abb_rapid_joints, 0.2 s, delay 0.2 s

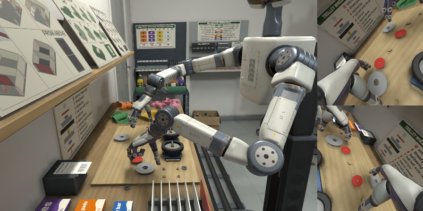R joints 72 38 -84 93 61 -51 26, 612 -100 107, -1 0 -100, 82 57 -1, 96, tips 15 -9 124, 23 103 125, 6 102 125, -10 40 66, -21 39 59. L joints 29 30 -29 98 37 -72 6, 592 184 62, 0 0 -100, -91 42 1, 96, tips 15 9 124, 24 -102 125, 6 -103 125, -10 -40 66, -21 -40 59. Torso joints 760. Base. Camera 550 966 522, -2 -96 -29, -100 3 -2
T_ROB_R: MoveAbsJ [71.9,38.2,-84.4,92.8,60.6,-51.1,25.8], vmax, fine, tool0;
T_ROB_R: g_MoveTo 96.0;
T_ROB_R: Set_thumb [14.8,-9.0,124.0];
T_ROB_R: Set_index [23.5,102.7,125.3];
T_ROB_R: Set_middle [6.2,102.5,125.3];
T_ROB_R: Set_ring [-10.2,40.0,66.0];
T_ROB_R: Set_little [-21.5,39.3,59.3];
T_ROB_L: MoveAbsJ [29.4,29.8,-28.6,97.9,36.9,-72.5,5.7], vmax, fine, tool0;
T_ROB_L: g_MoveTo 96.0;
T_ROB_L: Set_thumb [15.3,9.0,123.9];
T_ROB_L: Set_index [24.1,-102.2,124.9];
T_ROB_L: Set_middle [6.1,-102.6,125.0];
T_ROB_L: Set_ring [-9.8,-40.2,65.8];
T_ROB_L: Set_little [-21.1,-39.6,59.2];
Set_torso [759.6];
Set_base [0.0,0.0,0.0];

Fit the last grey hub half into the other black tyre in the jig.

T_ROB_R: MoveAbsJ [72.4,27.5,-81.5,66.1,73.3,-46.9,4.1], vmax, fine, tool0;
T_ROB_R: Set_thumb [14.8,-9.1,124.3];
T_ROB_R: Set_index [23.3,103.0,124.8];
T_ROB_R: Set_middle [6.2,102.3,125.3];
T_ROB_R: Set_ring [-10.3,40.2,65.5];
T_ROB_R: Set_little [-21.0,39.5,59.1];
T_ROB_L: MoveAbsJ [29.3,29.8,-28.6,97.9,36.9,-72.4,5.6], vmax, fine, tool0;
T_ROB_L: Set_thumb [15.3,8.9,123.9];
T_ROB_L: Set_index [24.1,-102.4,124.8];
T_ROB_L: Set_middle [6.0,-102.4,124.7];
T_ROB_L: Set_ring [-9.8,-40.3,65.6];
T_ROB_L: Set_little [-21.7,-39.6,58.7];
Set_base [0.0,-0.1,0.0];
